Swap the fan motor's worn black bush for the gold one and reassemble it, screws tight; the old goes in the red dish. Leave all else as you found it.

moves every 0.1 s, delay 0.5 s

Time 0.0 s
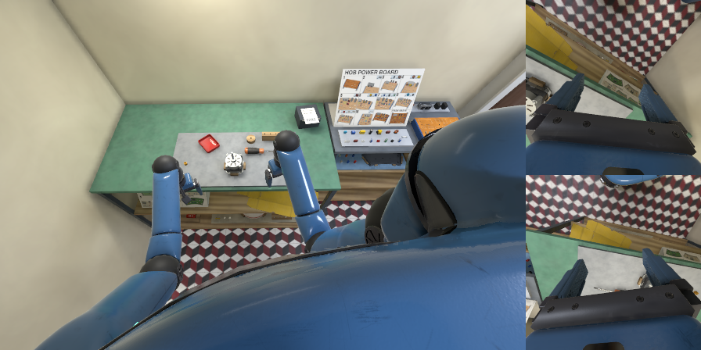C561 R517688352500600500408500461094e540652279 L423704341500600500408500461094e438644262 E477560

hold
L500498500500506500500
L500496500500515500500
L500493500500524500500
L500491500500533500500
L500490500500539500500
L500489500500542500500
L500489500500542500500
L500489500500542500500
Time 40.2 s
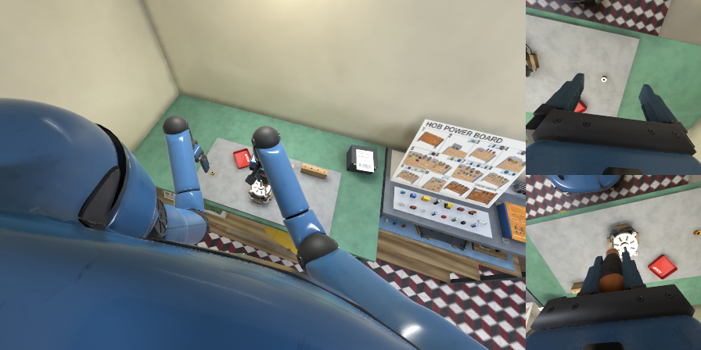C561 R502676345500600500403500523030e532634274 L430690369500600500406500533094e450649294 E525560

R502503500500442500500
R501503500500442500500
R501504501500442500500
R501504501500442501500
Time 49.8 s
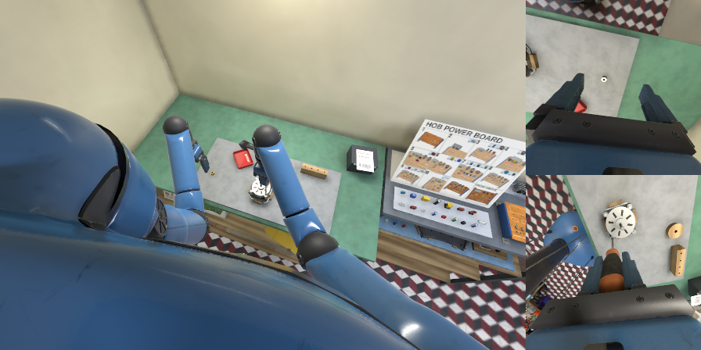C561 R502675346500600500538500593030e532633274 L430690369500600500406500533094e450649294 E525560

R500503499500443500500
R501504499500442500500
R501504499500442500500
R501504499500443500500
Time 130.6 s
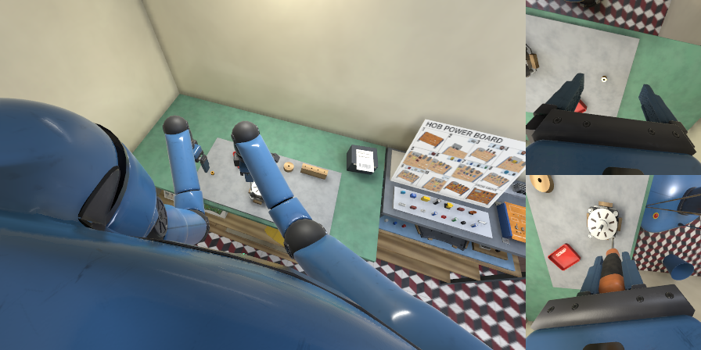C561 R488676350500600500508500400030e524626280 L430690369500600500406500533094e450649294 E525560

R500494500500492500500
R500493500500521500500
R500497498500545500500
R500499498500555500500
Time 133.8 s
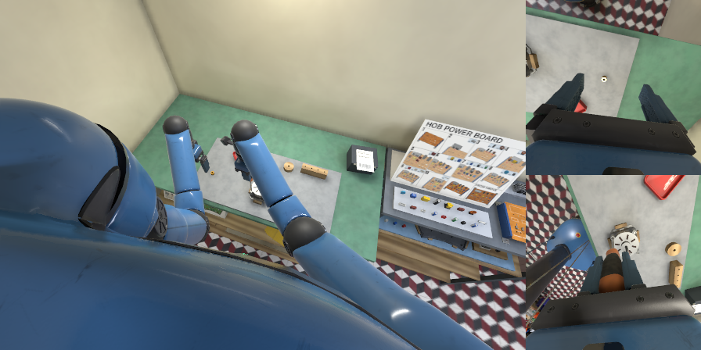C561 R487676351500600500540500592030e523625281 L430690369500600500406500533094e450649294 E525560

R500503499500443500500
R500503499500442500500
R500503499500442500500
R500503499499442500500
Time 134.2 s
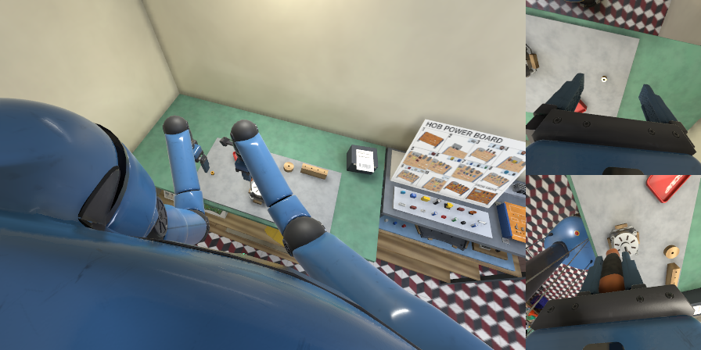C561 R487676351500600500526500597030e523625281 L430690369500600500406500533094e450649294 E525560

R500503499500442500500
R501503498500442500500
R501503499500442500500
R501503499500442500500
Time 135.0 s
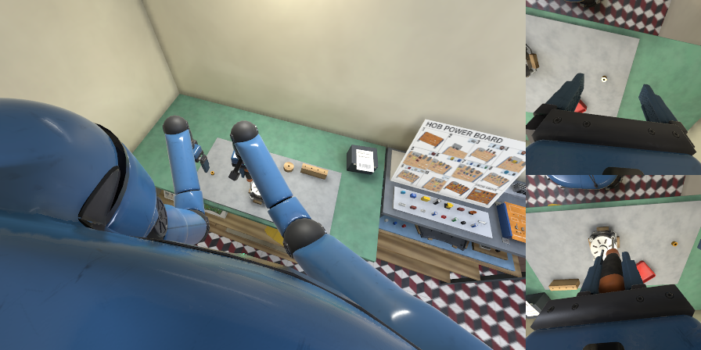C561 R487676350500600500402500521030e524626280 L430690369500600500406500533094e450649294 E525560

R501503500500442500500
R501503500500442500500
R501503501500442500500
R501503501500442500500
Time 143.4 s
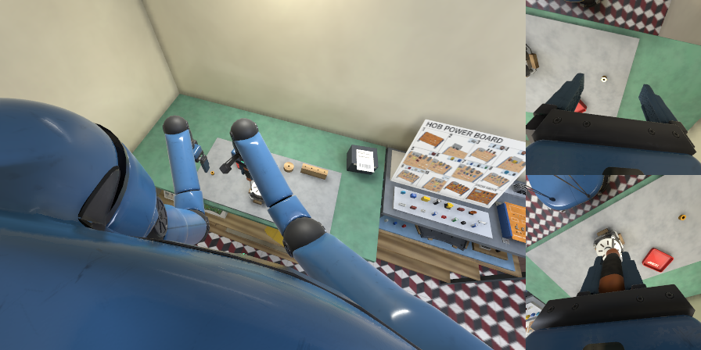C561 R487674350500600500424500565030e523625280 L430690369500600500406500533094e450649294 E525560

R500504500500532500500
R500507499500511500500
R500505499
hold
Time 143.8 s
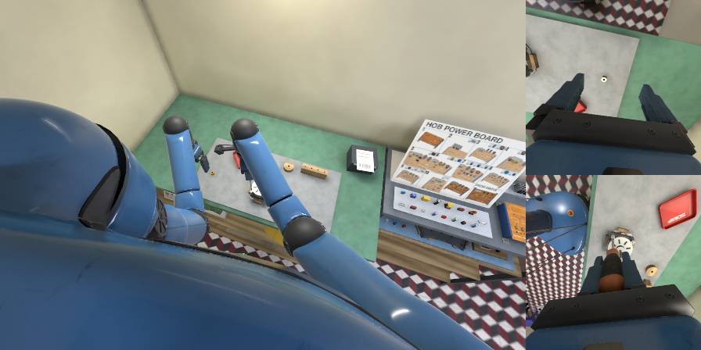C561 R487674351500600500501500600030e523625280 L430690369500600500406500533094e450649294 E525560

R500503500500500500500
hold
R500503500500496500500
R500503499500475500500
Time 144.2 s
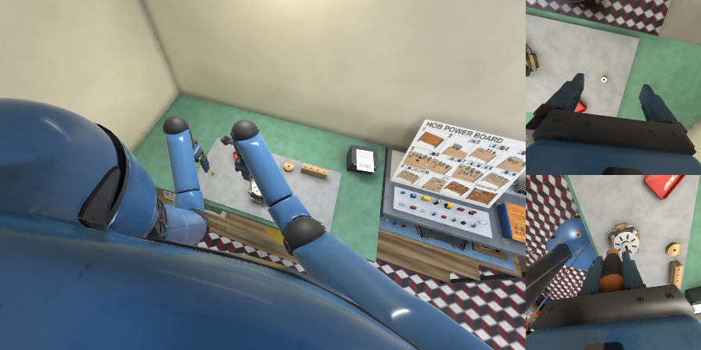C561 R487676351500600500540500592030e523625281 L430690369500600500406500533094e450649294 E525560

R500503499500453500500
R500503499500444500500
R500503499500443500500
R500503499500442500500
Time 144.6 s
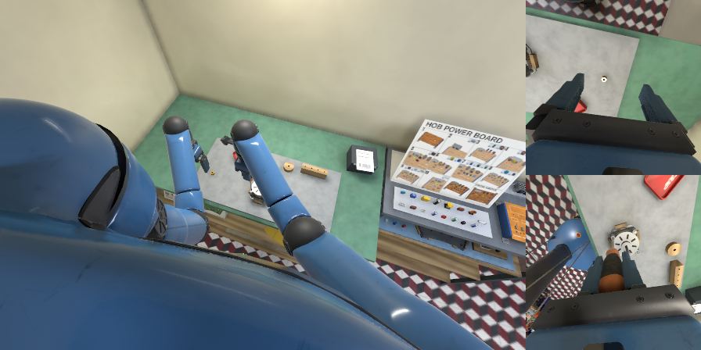C561 R487676351500600500540500592030e523625281 L430690369500600500406500533094e450649294 E525560

R500503499500442500500
R500503499500442500500
R500503499499442500500
R501503499499442500500
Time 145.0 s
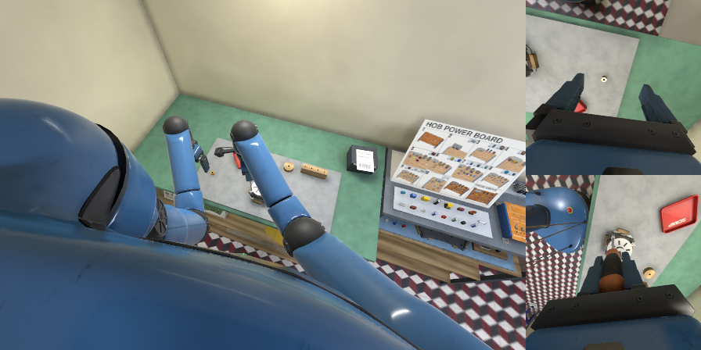C561 R487676351500600500474500596030e523625281 L430690369500600500406500533094e450649294 E525560

R501503499500442500500
R501503499500442500500
R501503499500442500500
R501503499500442500500
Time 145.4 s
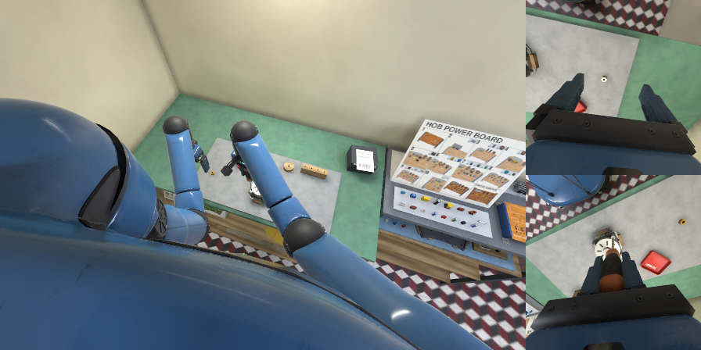C561 R487676350500600500409500542030e523626280 L430690369500600500406500533094e450649294 E525560

R501503500499442500500
R501503500499442500500
R501503500500442500500
R501503500500442500500
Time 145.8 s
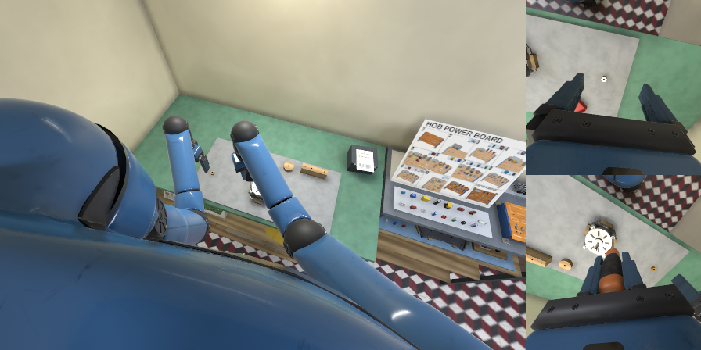C561 R487676350500600500410500457030e524626280 L430690369500600500406500533094e450649294 E525560

R501503500500442500500
R501503500500442500500
R501503501500442500500
R501503501499442500500
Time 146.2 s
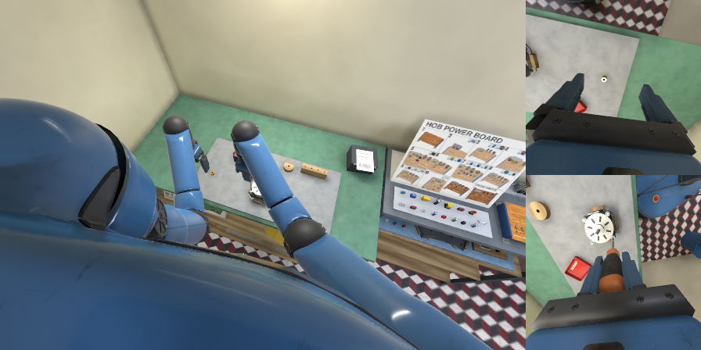C561 R487676350500600500475500403030e524626280 L430690369500600500406500533094e450649294 E525560

R500502501500446500500
R500498500500466500500
R500495500500491500500
R500494499500522500500
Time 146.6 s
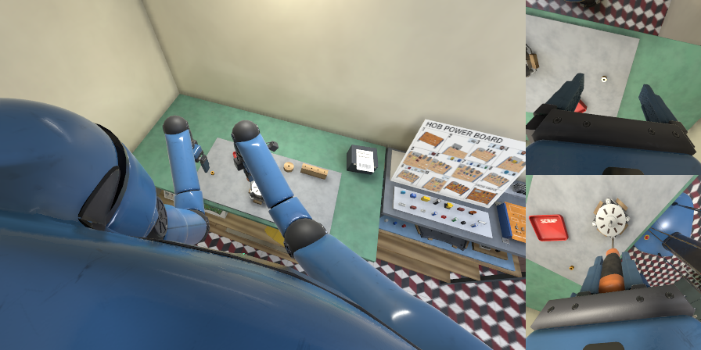C561 R488676350500600500558500418030e524626280 L430690369500600500406500533094e450649294 E525560

R501497498500546500500
R500499498500555500500
R500499499500556499500
R499499500500556499500
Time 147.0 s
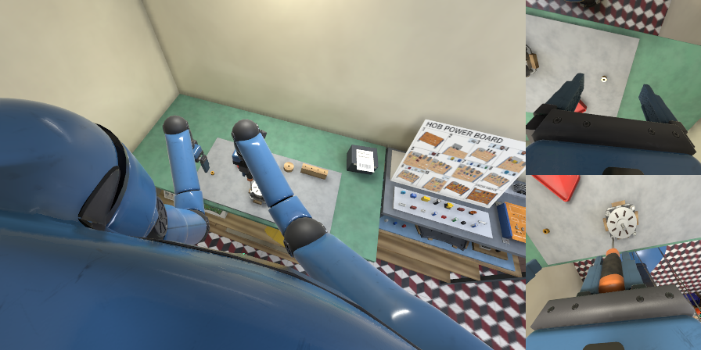C561 R488675351500600500594500467030e524625280 L430690369500600500406500533094e450649294 E525560

R499500500501557500500
R499500499501557500500
R500500499500557500500
R500499499500557500500
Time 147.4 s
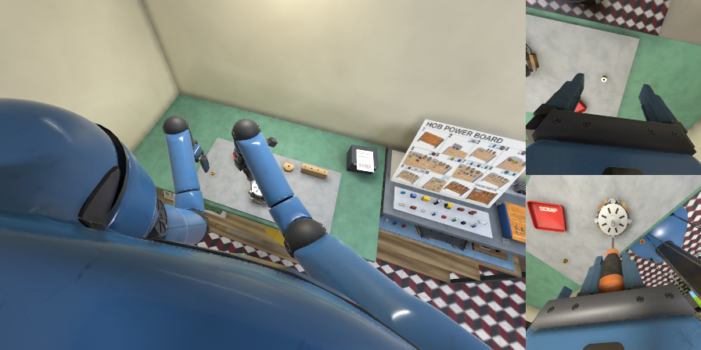C561 R488674350500600500553500415030e524626280 L430690369500600500406500533094e450649294 E525560

R499499500500557500500
R499499500500557500500
R499499500500557500500
R499500500500556500500
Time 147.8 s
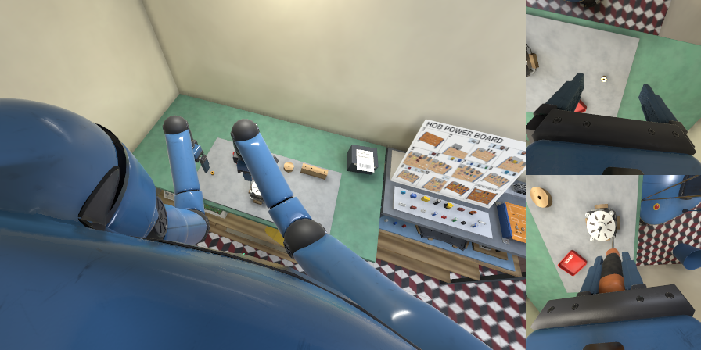C561 R487674350500600500469500405030e524626279 L430690369500600500406500533094e450649294 E525560

R499500500501557500500
R500499500501557500500
R500499500500557500500
R500499501500557500500
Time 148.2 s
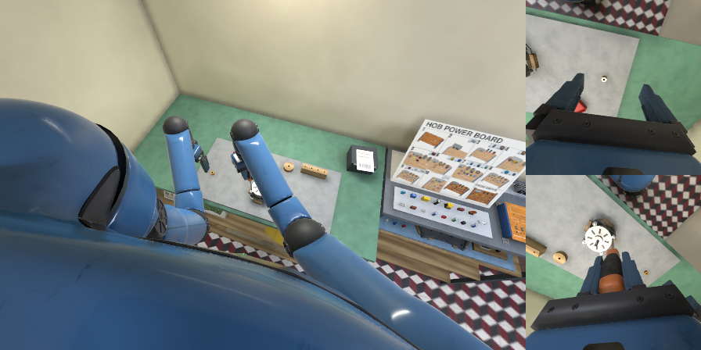C561 R487674350500600500407500463030e524626280 L430690369500600500406500533094e450649294 E525560

R500500501500557500500
R501500501501557500500
R501500501501556500500
R501500500500556500500
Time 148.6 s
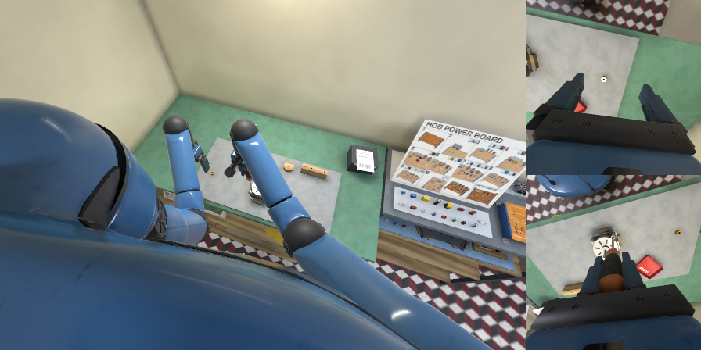C561 R487674350500600500412500547030e523626280 L430690369500600500406500533094e450649294 E525560

R501500500500553500500
R500504500500533500500
R500508500500512500500
hold
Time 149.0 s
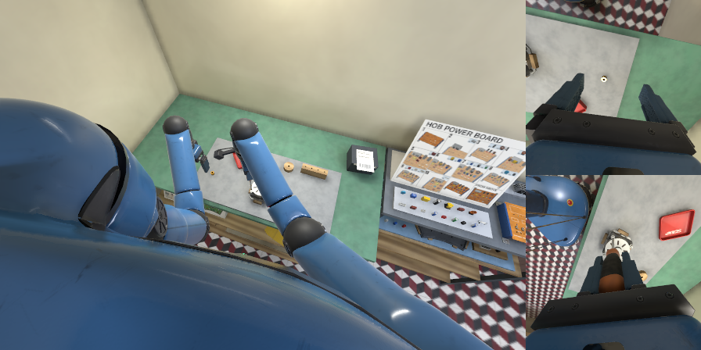C561 R487674351500600500479500598030e523625280 L430690369500600500406500533094e450649294 E525560

R500503499
hold
hold
R500503500500475500500
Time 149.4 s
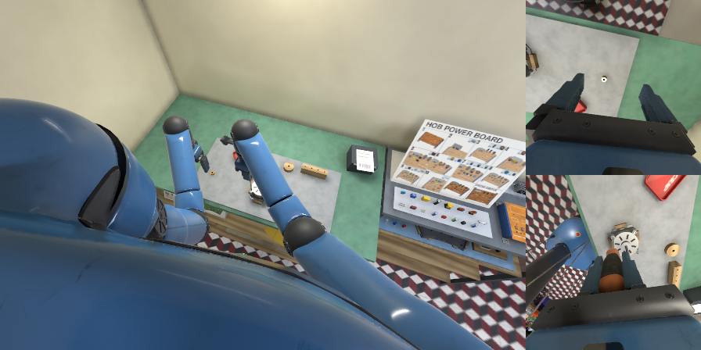C561 R487676351500600500540500592030e523625280 L430690369500600500406500533094e450649294 E525560

R500503500500451500500
R500503499500443500500
R500503499500442500500
R500503499500442500500
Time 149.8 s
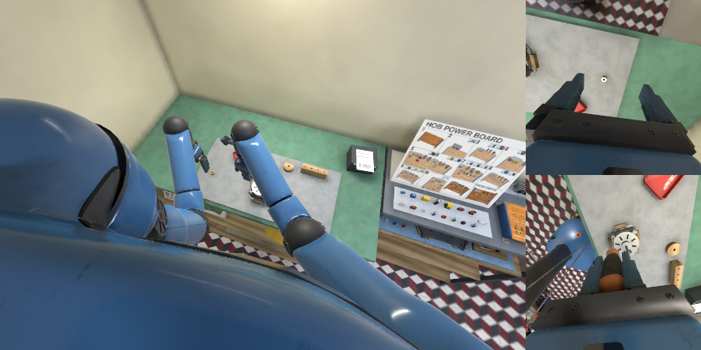C561 R487676351500600500541500591030e523625281 L430690369500600500406500533094e450649294 E525560

R500503499500442500500
R500503499500442500500
R500503499500442500500
R501503499499442500500
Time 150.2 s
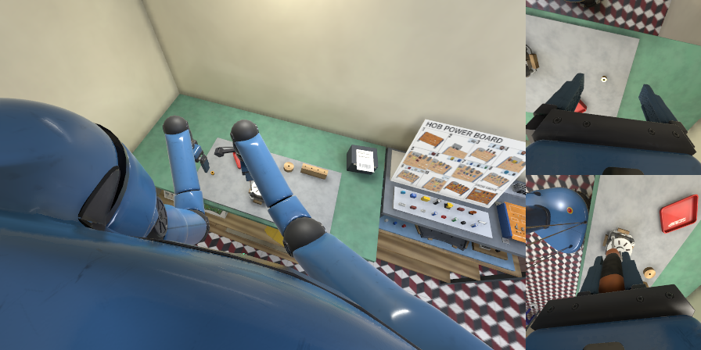C561 R487676351500600500474500596030e523625280 L430690369500600500406500533094e450649294 E525560

R501503499499442500500
R501503499500442500500
R501503499500442500500
R501503499500441500500
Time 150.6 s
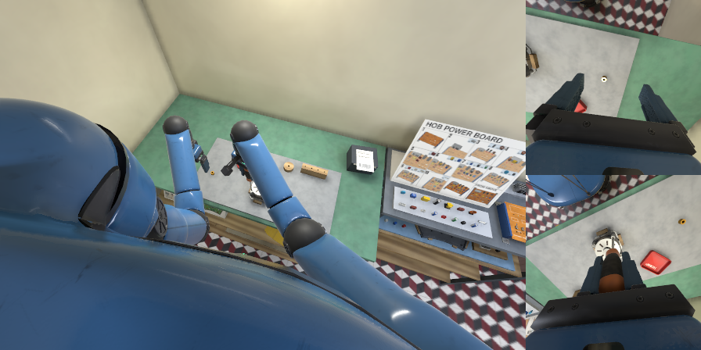C561 R487676350500600501409500542030e523626280 L430690369500600500406500533094e450649294 E525560

R501503500500442500500
R501503500500442500500
R501503500500442500500
R501503500500442500500
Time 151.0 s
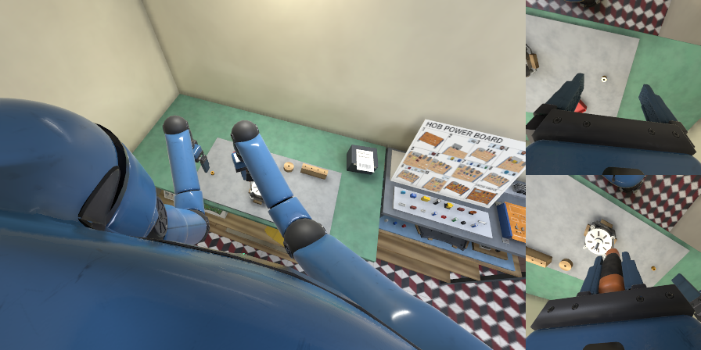C561 R487676350500600500409500458030e524626280 L430690369500600500406500533094e450649294 E525560

R501503501500442500500
R501503501500442500500
R500503501500442500500
R500503500500442499500
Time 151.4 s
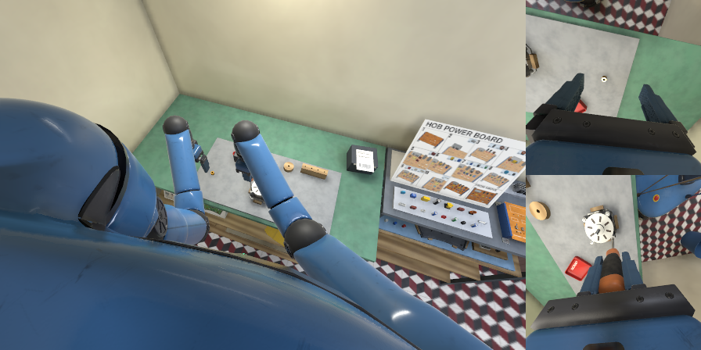C561 R487676350499600500475500403030e524626280 L430690369500600500406500533094e450649294 E525560

R500502500500446500500
R501498500500466500500
R501495500500491500500
R500494500500521500500
